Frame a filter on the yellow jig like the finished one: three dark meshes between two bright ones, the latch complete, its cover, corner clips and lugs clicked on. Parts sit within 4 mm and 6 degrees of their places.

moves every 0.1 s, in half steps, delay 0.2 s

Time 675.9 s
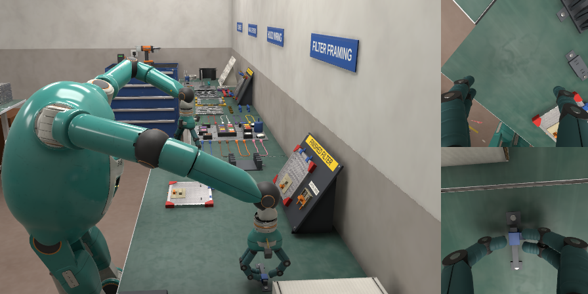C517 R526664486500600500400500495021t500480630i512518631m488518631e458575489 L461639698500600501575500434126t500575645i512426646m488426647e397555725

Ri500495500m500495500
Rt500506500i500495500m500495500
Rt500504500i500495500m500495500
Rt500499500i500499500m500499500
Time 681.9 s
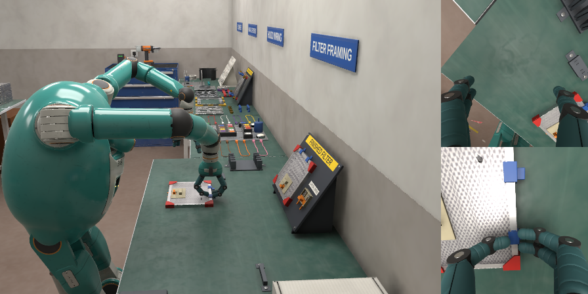C517 R488664615499600500600501506011t500485630i512513631m488513631e466575550 L461639698500600501575500434126t500575645i512426646m488426647e397555725

Rt500496500i500505500m500505500
Ri500505500m500505500
hold
hold
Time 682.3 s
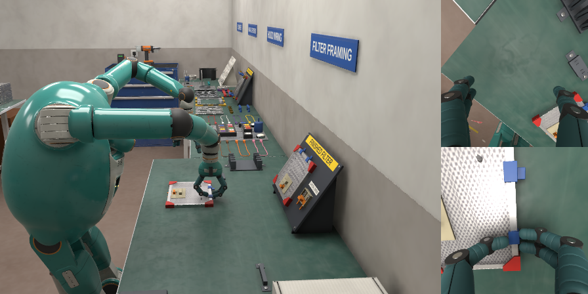C517 R488664615499600500600501506016t500482630i512515631m488515631e466575550 L461639698500600501575500434126t500575645i512426646m488426647e397555725

hold
hold
R500496500
R500492500
R500488500
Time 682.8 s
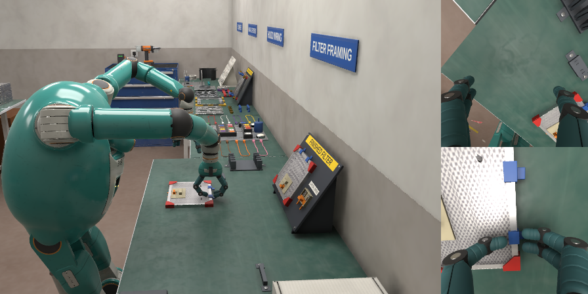C517 R488664615499600500600501506021t500481630i512519631m488519631e466575550 L461639698500600501575500434126t500575645i512426646m488426647e397555725

R500488500
Rt500506500i500495500m500495500
R501498503
R503504504498500499500t500506500i500495500m500495500
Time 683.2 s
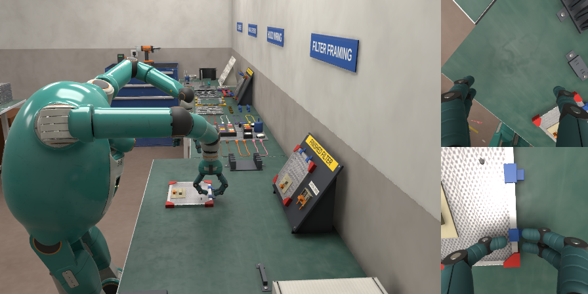C517 R488662615499600500600501506021t500481630i512519631m488519631e466574550 L461639698500600501575500434126t500575645i512426646m488426647e397555725

R501508503t500504500i500495500m500495500
R500512500i500495500m500495500e499500506
R501514498t500503500i500495500m500495500
R500516500t500503500i500495500m500494500
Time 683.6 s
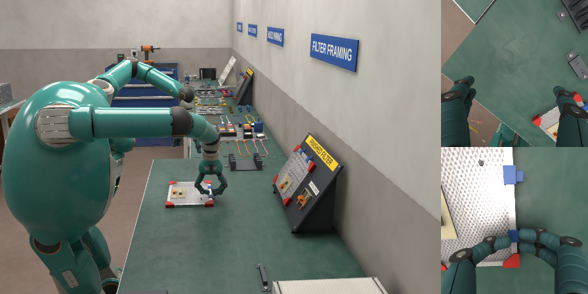C517 R489662615500600499600500506009t500487630i512513631m488513631e466574551 L461639698500600501575500434126t500575645i512426646m488426647e397555725

R500522500t500503500i500495500m500495500
R500530500t500503500i500495500m500495500
R498536499t500503501
R494536499
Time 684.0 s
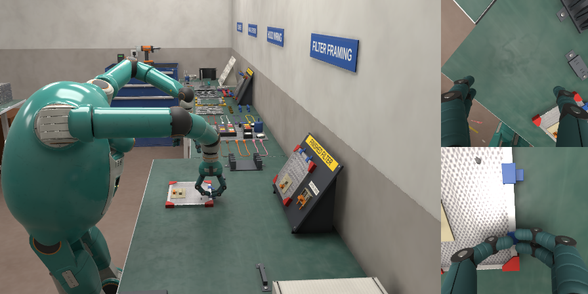C517 R489664615500600500600500505000t500490629i512508630m488508630e466575552 L461639697500600501575500434126t500575645i512426646m488426647e397555725

R492536498499500502500
R492528498t500501503
R492514498t500496503i500502502m500502502
R490492497t500499501i500500501m500500501
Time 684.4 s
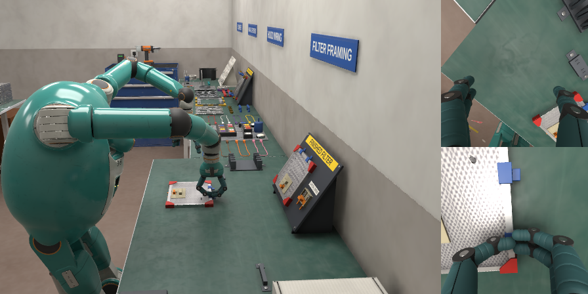C517 R490665615501600500600499505000t500493626i512505628m488505628e466576552 L461639697500600501575500434126t500575645i512426646m488426647e397555725

R492466493t500501500i500498500m500498500
R497448489t500504498i500496498m500496498
R500450487
R500474488t500503499i500497499m500497499
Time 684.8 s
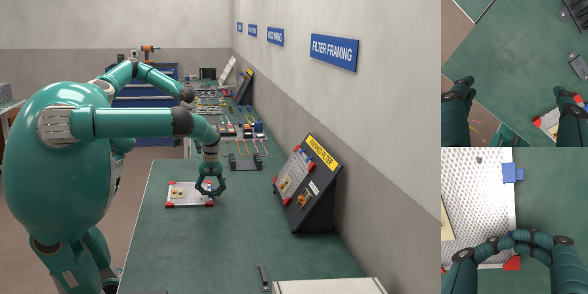C517 R489660614500600500600500505000t500493628i512504629m488505629e467571549 L461639698500600500575500434126t500575645i512426646m488426647e397555725

R500490496t500503499i500497499
hold
Ri500497499m500497499
Rt500502500i500498500m500498500
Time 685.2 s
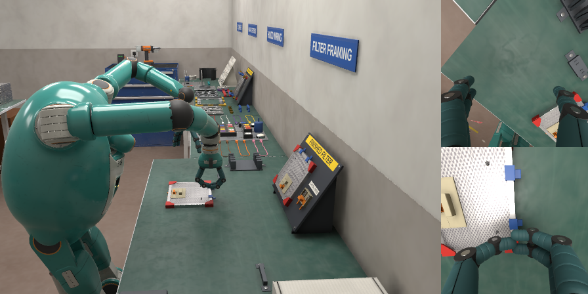C517 R489655612500600500600500505000t500494627i512503629m488503629e467568547 L461639698500600501575500434126t500575645i512426646m488426647e397555725

R499500493t500497505i500503505m500503505
R500496479t500476517i500527518m500527518
R499488456t500445520i500559519m500559519
R497478430t500440513i500562512m500561512
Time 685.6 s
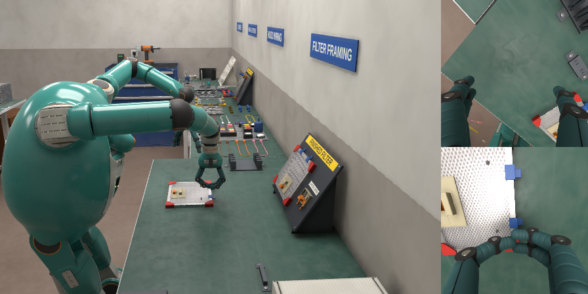C517 R489654611500600499600500505000t500493630i512505632m488505632e467568547 L461639698500600500575500434126t500575645i512426646m488426647e397555725

R497472410t500453501
R496470402t500476496i500523496m500523496
R497470401e492460407
R497470401e484462407
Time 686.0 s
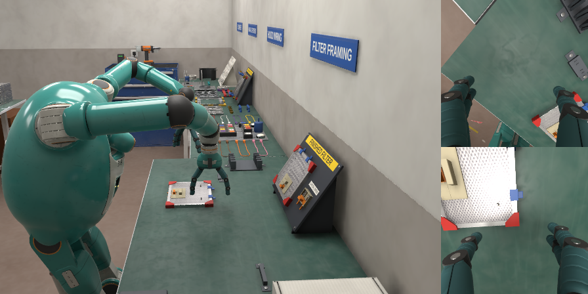C517 R488649596500600500600500505118t500431647i512567649m488566649e469562533 L461639698500600500575500434126t500575645i512426646m488426647e397555725

R495470404e478468411
R497470405500500500500e473472412
R497476421e473478428
R497486443
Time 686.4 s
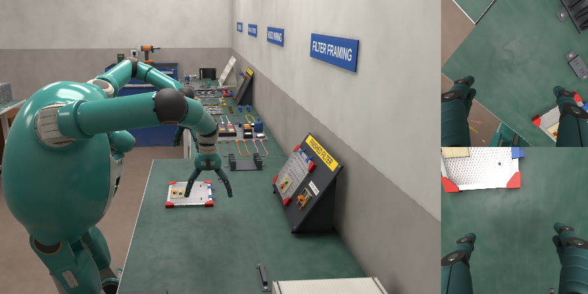C517 R487642575500600500600500505126t500425646i512573647m488573647e465554512 L461639698500600500575500434126t500575645i512426646m488426647e397555725

R498492470
R500498488
hold
hold
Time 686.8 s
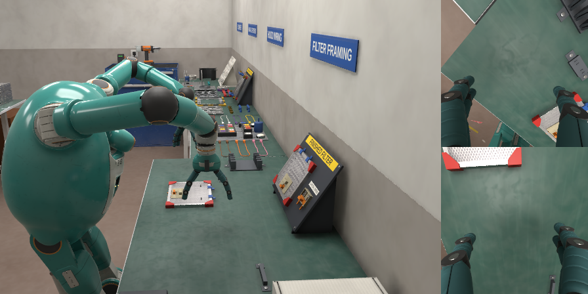C517 R487639564500600500600500505126t500425645i512573647m488573647e461551501 L461639698500600501575500434126t500575645i512426646m488426647e397554725

hold
hold
hold
hold
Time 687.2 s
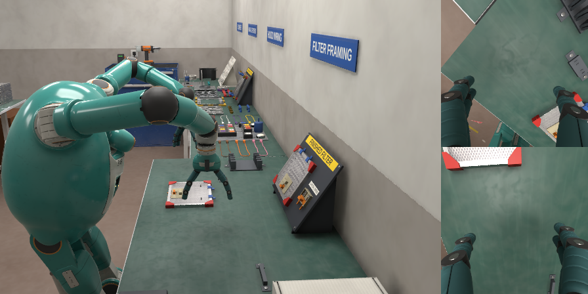C517 R487639564500600500600500505126t500425645i512573647m488573647e461551501 L461639698500600501575500434126t500575645i512426646m488426647e397554725

hold
hold
hold
hold
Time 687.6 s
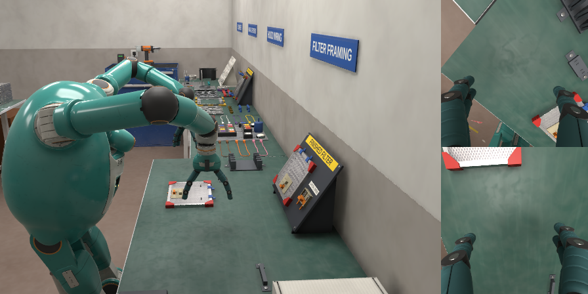C517 R487639564500600500600500505126t500425645i512573647m488573647e461551501 L461639698500600501575500434126t500575645i512426646m488426647e397554725

done
